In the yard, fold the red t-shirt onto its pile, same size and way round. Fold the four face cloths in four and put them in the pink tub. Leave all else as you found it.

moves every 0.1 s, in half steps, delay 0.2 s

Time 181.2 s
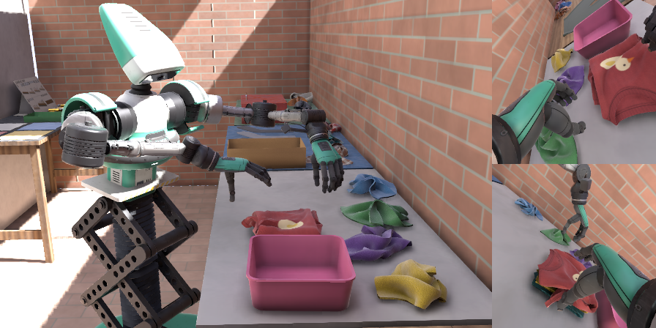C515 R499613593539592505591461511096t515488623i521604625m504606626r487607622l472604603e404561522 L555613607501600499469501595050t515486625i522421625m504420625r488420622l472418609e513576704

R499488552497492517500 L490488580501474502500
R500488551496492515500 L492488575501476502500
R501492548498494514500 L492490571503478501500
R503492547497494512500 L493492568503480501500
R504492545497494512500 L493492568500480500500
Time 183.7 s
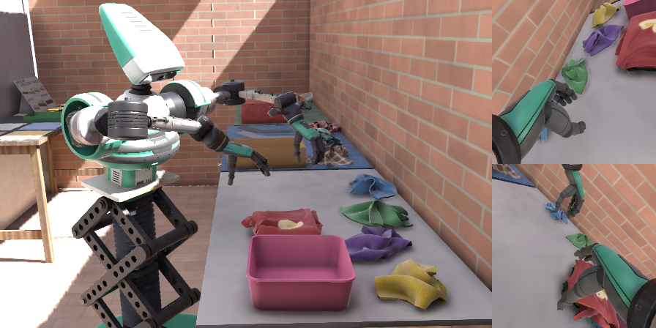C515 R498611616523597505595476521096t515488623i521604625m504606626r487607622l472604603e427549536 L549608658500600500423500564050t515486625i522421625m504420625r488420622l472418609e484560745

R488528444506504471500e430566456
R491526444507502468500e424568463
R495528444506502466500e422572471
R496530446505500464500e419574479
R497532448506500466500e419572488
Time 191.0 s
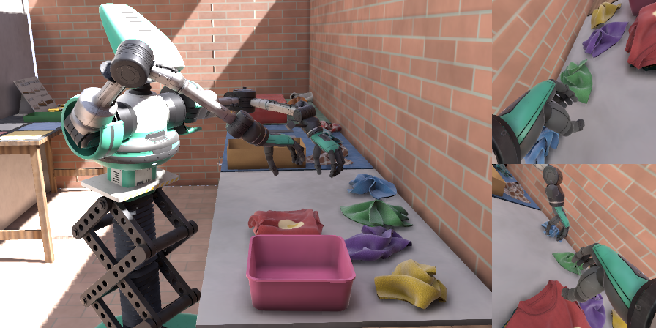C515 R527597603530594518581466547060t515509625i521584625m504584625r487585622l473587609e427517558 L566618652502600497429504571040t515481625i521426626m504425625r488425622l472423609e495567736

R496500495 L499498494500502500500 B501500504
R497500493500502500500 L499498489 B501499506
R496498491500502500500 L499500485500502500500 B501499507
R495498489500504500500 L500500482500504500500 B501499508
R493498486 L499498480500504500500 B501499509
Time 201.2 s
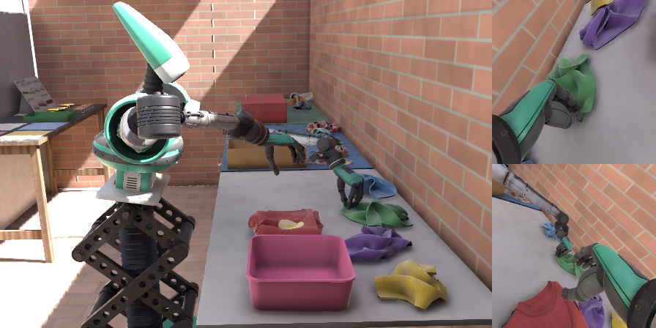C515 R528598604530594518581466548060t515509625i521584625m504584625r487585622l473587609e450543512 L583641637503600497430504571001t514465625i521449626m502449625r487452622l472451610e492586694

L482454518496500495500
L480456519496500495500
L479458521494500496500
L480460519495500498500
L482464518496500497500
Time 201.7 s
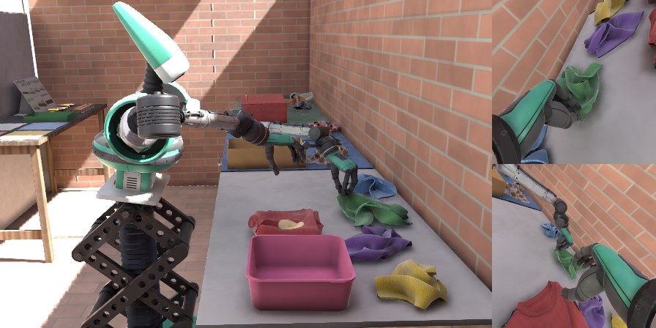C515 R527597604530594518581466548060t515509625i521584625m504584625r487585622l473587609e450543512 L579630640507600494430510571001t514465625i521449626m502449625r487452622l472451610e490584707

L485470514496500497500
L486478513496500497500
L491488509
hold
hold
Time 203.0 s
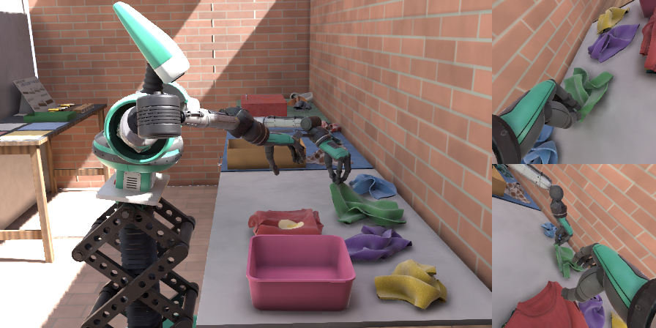C515 R527598604530594518581466548060t515509625i521584625m504584625r487585622l473587609e450543512 L575622645510599490430514570001t514465625i521449626m502449625r487452622l472451610e487583718

L477448527496500497500
L474442528496500495500e479478544
L472438529493500495500
L470436530493500495500
L470438530494502496500
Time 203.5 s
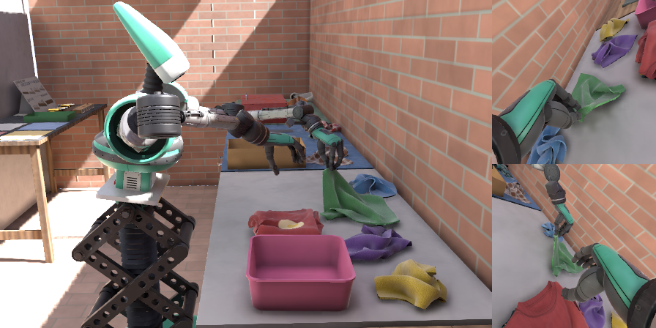C515 R527597604530594518581466548060t515509625i521584625m504584625r487585622l473587609e450543512 L569610651514598487431519569001t514465625i522449626m502449625r487452622l472451610e483580727

L472438529496502495500
L471438527496500495500
L468438526494500496500
L468438526494500496500
L468438526495500494500
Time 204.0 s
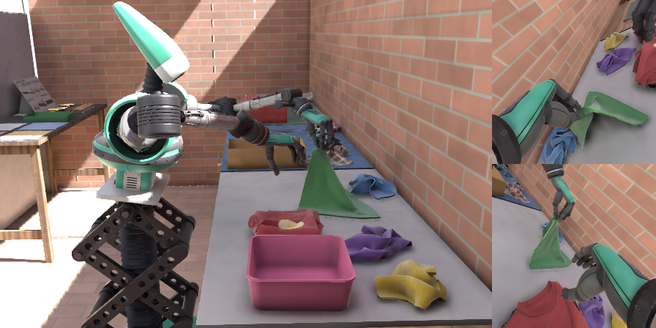C515 R527598604530594518581466548060t515509625i521584625m504584625r487585622l473587609e450543512 L562594658519597482432526568001t514465625i522449626m502449626r487452622l472451610e476576737

L468438525495500494500
L468438525493500495500e475478526
L469436524494500496500e473478527
L468438525494502496500e474480524
L467438523493502495500
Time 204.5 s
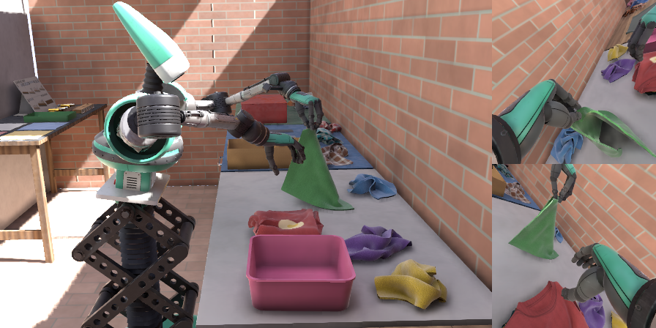C515 R527598604530594518581466548060t515509625i521584625m504584625r487585622l473587609e450543512 L553578665524594476433533567001t514464625i522449626m502449626r487452622l472451610e469572744

L467436523493500495500
L467436523495500494500
L467438523495500494500
L466440521493500495500
L469444518493500495500
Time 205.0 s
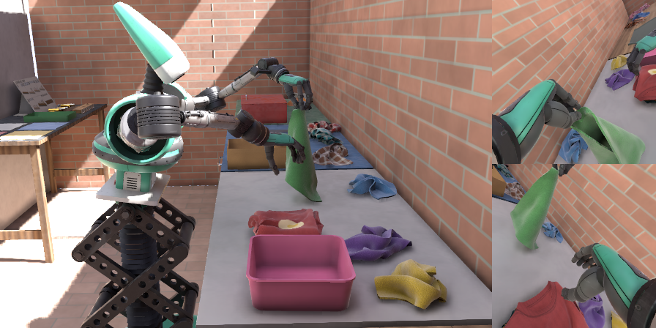C515 R527597604530594518581466548060t515509625i521584625m504584625r487585622l473587609e450543512 L545561671529591471436540565000t514464625i522448626m502449626r487452622l472451610e462567750

L472450516496500495500
L479462512496500497500
L485472510496500497500
L491486504
L496494502
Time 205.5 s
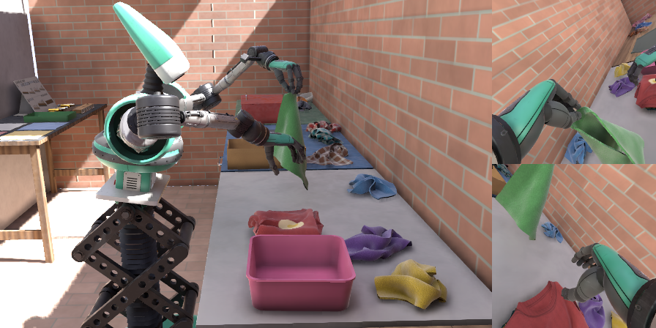C515 R527597604530594518581466548060t515509625i521584625m504584625r487585622l473587609e450544512 L538549675533589467437546563000t514464625i522448626m502449626r487452622l472451610e457564753

hold
hold
hold
hold
hold
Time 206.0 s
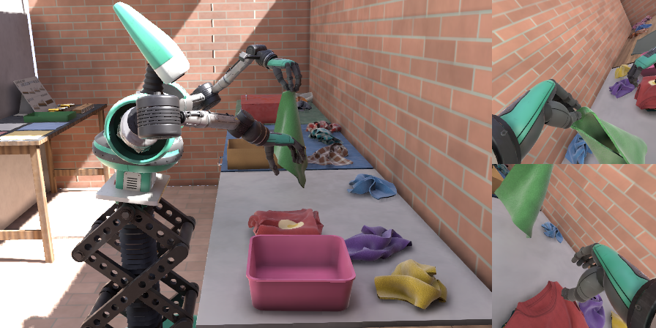C515 R527598604530594518581466548060t515509625i521584625m504584625r487585622l473587609e450544512 L537548675533588467438547563000t514464625i522448626m502449626r487452622l472451610e456564754

hold
hold
hold
hold
hold
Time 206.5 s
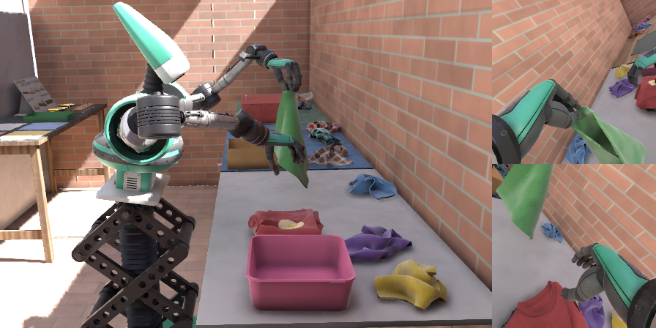C515 R527597604530594518581466548060t515509625i521584625m504584625r487585622l473587609e450543512 L537548675533588467438547563000t514464625i522448626m502449626r487452622l472451610e456564754

hold
hold
hold
hold
hold
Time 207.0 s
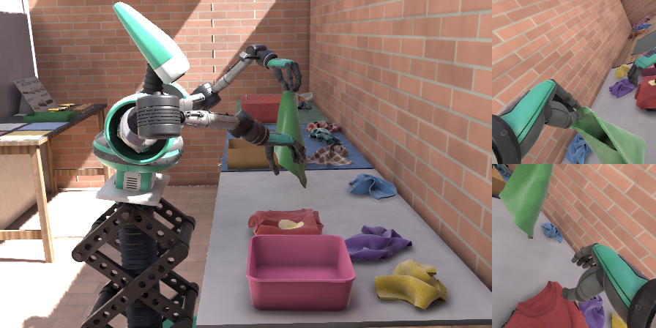C515 R527598604530594518581466548060t515509625i521584625m504584625r487585622l473587609e450543512 L537548675533588467438547563000t514464625i522448626m502449626r487452622l472451610e456564754

hold
hold
hold
hold
hold
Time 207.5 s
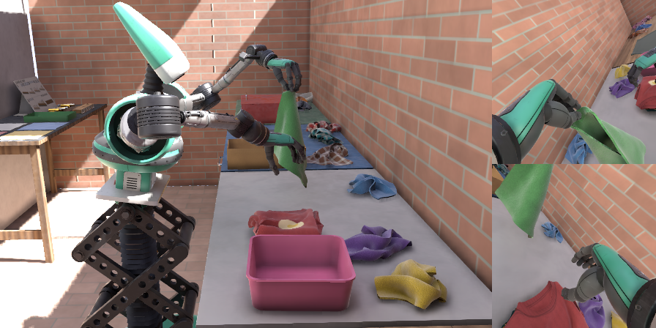C515 R527598604530594518581466548060t515509625i521584625m504584625r487585622l473587609e450544512 L537548675533588467438547563000t514464625i522448626m502449626r487452622l472451610e456564754

hold
hold
hold
hold
hold
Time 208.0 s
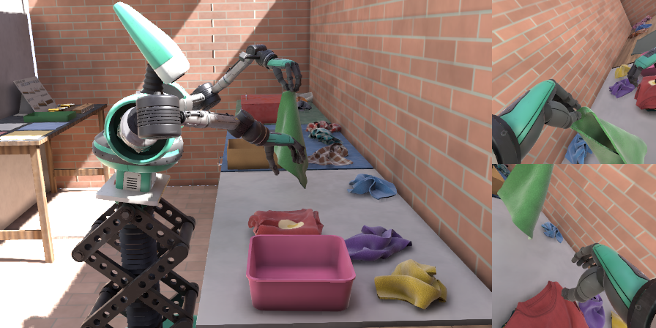C515 R527598604530594518581466548060t515509625i521584625m504584625r487585622l473587609e450544512 L537548675533588467438547563000t514464625i522448626m502449626r487452622l472451610e456564754

hold
hold
hold
hold
hold
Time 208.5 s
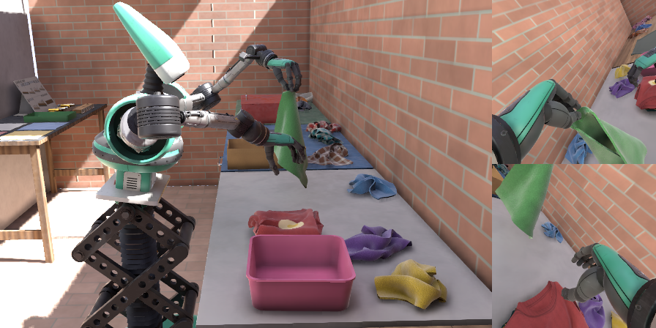C515 R527598604530594518581466548060t515509625i521584625m504584625r487585622l473587609e450544512 L537548675533588467438547563000t514464625i522448626m502449626r487452622l472451610e456564754

hold
hold
hold
hold
hold
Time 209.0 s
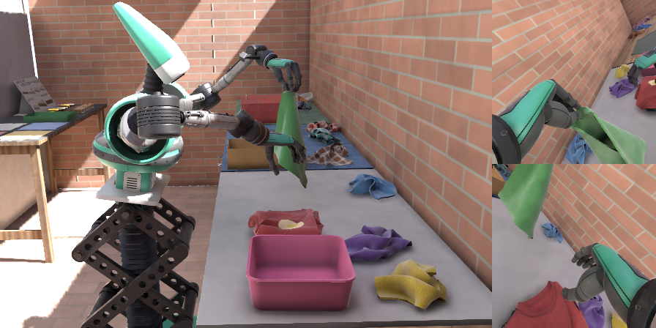C515 R527598604530594518581466548060t515509625i521584625m504584625r487585622l473587609e450544512 L537548675533588467438547563000t514464625i522448626m502449626r487452622l472451610e456564754

hold
hold
hold
hold
hold
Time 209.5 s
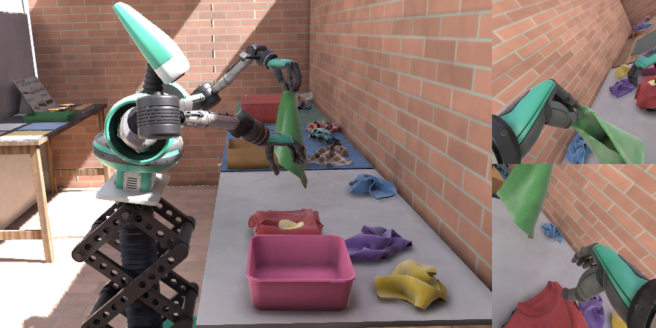C515 R527598604530594518581466548060t515509625i521584625m504584625r487585622l473587609e450544512 L537548675533588467438547563000t514464625i522448626m502449626r487452622l472451610e456564754

hold
hold
hold
hold
hold
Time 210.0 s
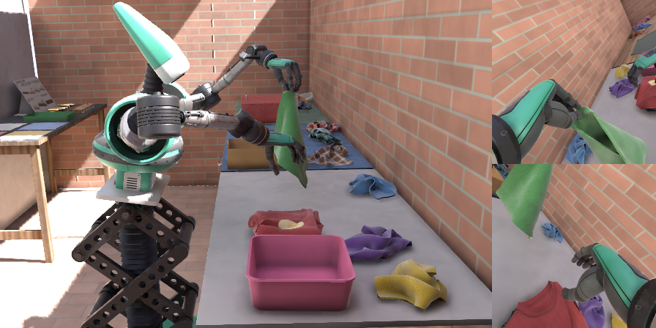C515 R527598604530594518581466548060t515509625i521584625m504584625r487585622l473587609e450544512 L537548675533588467438547563000t514464625i522448626m502449626r487452622l472451610e456564754

hold
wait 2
Re502522495
Re502538490
Re502544490
Re500538491
